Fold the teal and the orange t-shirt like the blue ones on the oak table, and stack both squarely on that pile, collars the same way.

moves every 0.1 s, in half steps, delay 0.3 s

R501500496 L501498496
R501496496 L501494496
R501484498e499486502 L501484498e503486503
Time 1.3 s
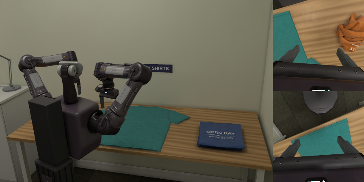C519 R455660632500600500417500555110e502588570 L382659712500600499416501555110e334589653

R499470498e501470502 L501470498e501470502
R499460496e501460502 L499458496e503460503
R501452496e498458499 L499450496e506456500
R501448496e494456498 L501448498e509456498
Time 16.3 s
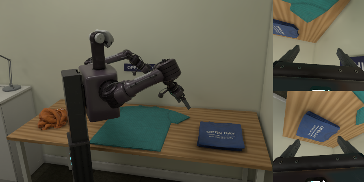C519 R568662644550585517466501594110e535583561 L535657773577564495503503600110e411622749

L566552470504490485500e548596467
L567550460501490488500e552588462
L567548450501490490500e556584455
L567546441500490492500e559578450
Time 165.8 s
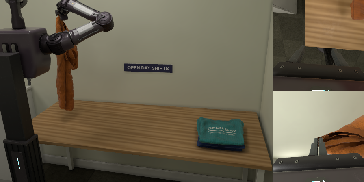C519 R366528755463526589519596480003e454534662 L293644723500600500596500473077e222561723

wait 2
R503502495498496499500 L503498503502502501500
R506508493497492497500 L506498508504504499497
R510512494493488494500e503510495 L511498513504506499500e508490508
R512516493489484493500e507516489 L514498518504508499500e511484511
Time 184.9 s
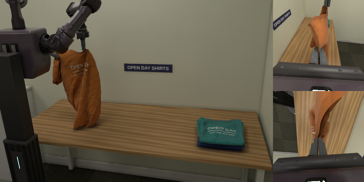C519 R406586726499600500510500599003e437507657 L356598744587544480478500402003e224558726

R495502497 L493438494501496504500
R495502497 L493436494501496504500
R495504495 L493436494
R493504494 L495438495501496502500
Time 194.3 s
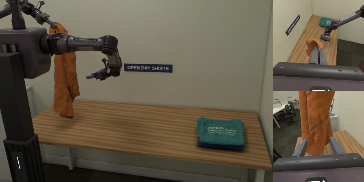C519 R410632722410526536537500593065e460563630 L360545739581558492491500400003e233533727

R469494515500496500500
R469494516500496500504
R467496514
R467496514500498500505
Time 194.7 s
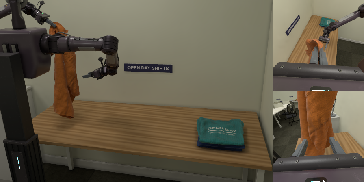C519 R404631725409526533535500594065e461563634 L360545739581558492491500400003e233533727

R469494515500496500500
R469494515
R469498515501498498500
R468502510
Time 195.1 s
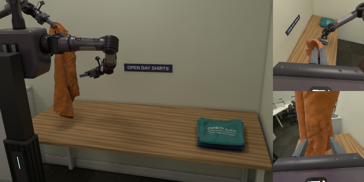C519 R397631729409526531533500595065e461564639 L360545739581558492491500400003e233533727

R467506508
R467508508
R467506508502500501500
R465506507
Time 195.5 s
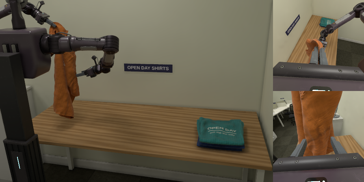C519 R391630733408526529530500595070e461565644 L360545739581558492491500400003e233533727

R467506508
R467508508
R467508508
R467506508
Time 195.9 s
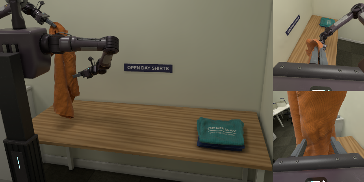C519 R384632735408526529530500595070e461566649 L360545739581558492491500400003e233533727

R469506506
R474506505e495504528
R478504504
R485502502
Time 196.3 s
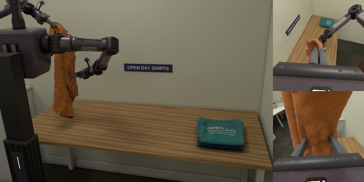C519 R376634737408526529530500595070e460568654 L360545739581558492491500400003e233533727

R492502500
hold
hold
hold
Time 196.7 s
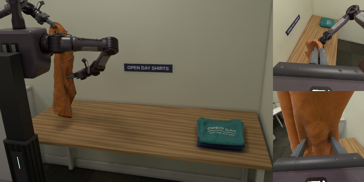C519 R372636738408526529530500595070e460569658 L360545739581558492491500400003e233533727

hold
hold
hold
hold
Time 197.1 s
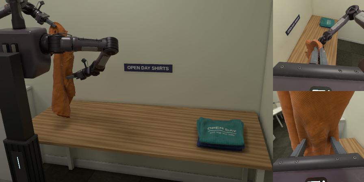C519 R372636738408526529530500595070e459569658 L360545739581558492491500400003e233533727

hold
hold
hold
hold
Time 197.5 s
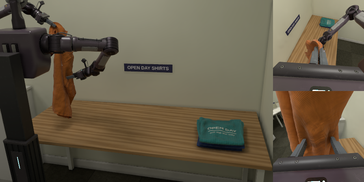C519 R372636739408526529530500595070e459569658 L360545739581558492491500400003e233533727

hold
hold
hold
hold
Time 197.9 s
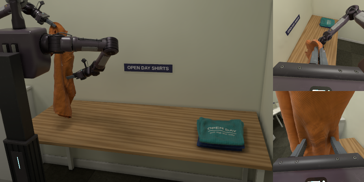C519 R372636739408526529530500595070e459569658 L360545739581558492491500400003e233533727

hold
hold
hold
hold
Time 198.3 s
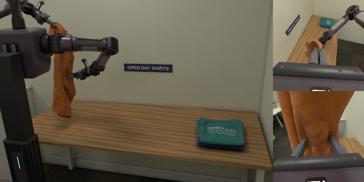C519 R372636739408526529530500595070e459569658 L360545739581558492491500400003e233533727

hold
hold
hold
hold
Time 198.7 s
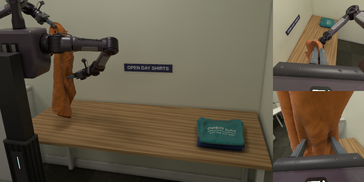C519 R372636739408526529530500595070e459569658 L360545739581558492491500400003e233533727

hold
hold
hold
hold
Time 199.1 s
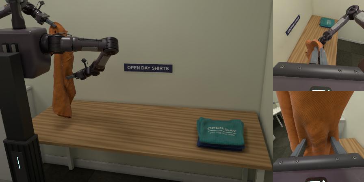C519 R372636739408526529530500595070e459569658 L360545739581558492491500400003e233533727

hold
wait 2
R508496494500500500497 L499498498500502500500
R519494493
R530492489500498500496 L499498496500504500500
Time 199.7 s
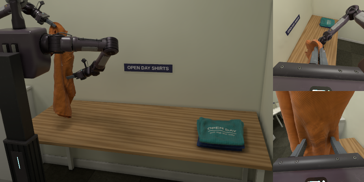C519 R372636739408526529530500595070e459569658 L360545739581558492491500400003e233533727

R537490485500498500496 L500498494
R543486485500498500500 L502498494501504498500
R546484483500496500497 L502498494501506498500
R548486482 L499498496500506500500
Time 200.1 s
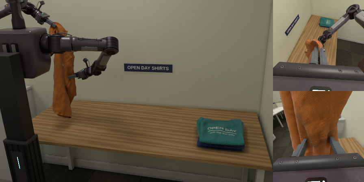C519 R376635737408526529530500595066e460568655 L360545739581558491489500401003e233533727

R548486484500498500500 L499498498500506500500
R539488486500498500500 L499498496500508500500
R530490489500496500500 L499500496500512500500
R520494493 L499498498500514500500
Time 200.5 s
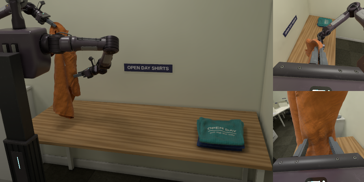C519 R386632734407526527528500596060e461566649 L361545738581558488485500401003e234533728

R512496495500496500500 L498498499500514500500
R507496496 L496498499501514498500
R509494496500496500500 L495498497501516498500
R509494496 L497498495500516500500
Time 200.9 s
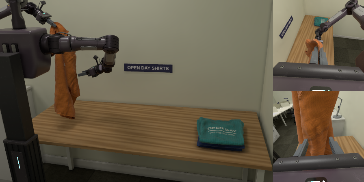C519 R394630732407525525526500596060e461564645 L361545738579558481476500403003e235533729

R507496496501498498500 L497498495500516500500
R510496494501496498500 L497498497500516500500
R512494495500496500500 L497498497498516499500
R509494496 L497498497498514499500
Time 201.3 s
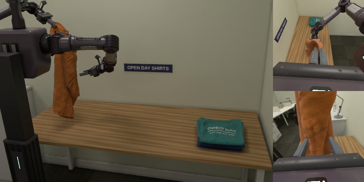C519 R397629732406525523524500597060e461564646 L361545738577558472465500406003e238533731

R509496496500498500500 L496498499500514500500
R508496494500496500500 L497498497500516500500
R507496496500496500500 L497498497500516500500
R509496496500496500500 L497498497500516500500
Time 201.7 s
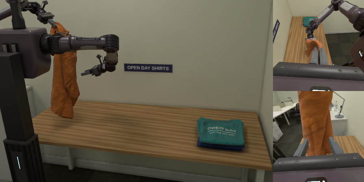C519 R399629731406526521522500598060e461563646 L361545738573557463455500411003e240532732

R507496496 L497498497501516498500
R505496497500498500500 L497498497501514498500
R501498496 L497498497500514500500
R499498496501498498500 L495498497500516500500
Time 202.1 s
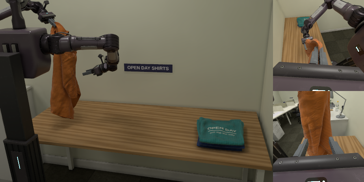C519 R402628731405525518519500598060e461563646 L361545738568558454444500417003e244530733

R499498496 L495500497500516500500
R501498498500498500500 L497500497500516500500
R501498496 L497498497500516500500
R499498496500498500500 L497498497500514500500
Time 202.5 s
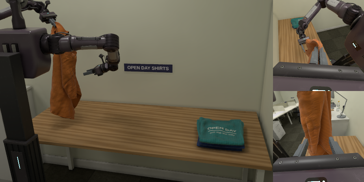C519 R403628730405526517518500598060e461562647 L361545738562557447435500424003e248527734

R499498496 L497498497500514500500
R499498498500498500500 L495498497500516500500
R501496498 L497498497500516500500
R501498496500498500500 L497500497500516500500
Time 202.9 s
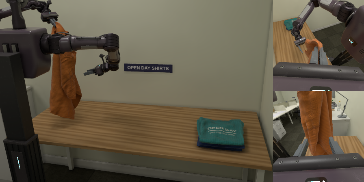C519 R404628730405526516516500599060e461562647 L361545738555558440427500432003e253524734

R501498496 L497498497500516500500
R499498496501498498500 L497498497500514500500
L495498497500512500500
R497498497500498500500 L495498497501510498500
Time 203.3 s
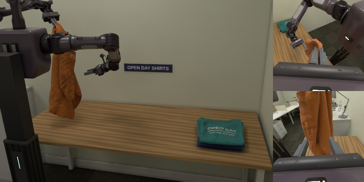C519 R404628730404525514515500599060e461562648 L361545738548558434419500442003e258520734

R499498498 L494500498501506498500
L494500498500504500500
L497498497
hold
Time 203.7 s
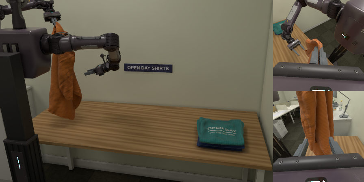C519 R405628729404526513514500599060e461562648 L361545738541558430414500449003e262517733

hold
hold
hold
R494498498 L495500497
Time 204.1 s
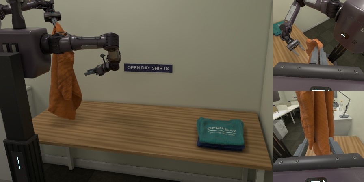C519 R405628729404526513513500599060e461562649 L361545738540558429413500451003e263516733

L493500496
hold
hold
hold
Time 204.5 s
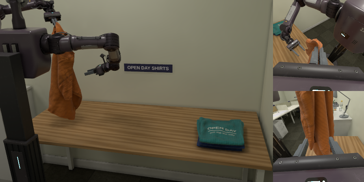C519 R405628729404526513513500599060e461562649 L361545738540558429413500451003e263516733

hold
hold
hold
hold
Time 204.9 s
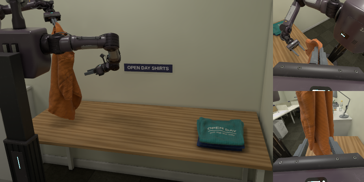C519 R405628729404526513513500599060e461562649 L361545738540558429413500451003e263516733

hold
hold
hold
hold
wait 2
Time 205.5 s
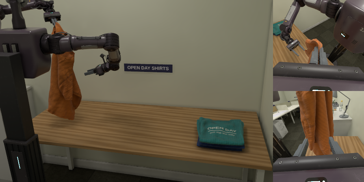C519 R405628729404526513513500599060e461562649 L361545738540558429413500451003e263516733

hold
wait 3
R495496497500498500500 L497498497500502500500
R492496498500496500500 L497498497500504500500
R488496497500494500500 L497498497500506500500
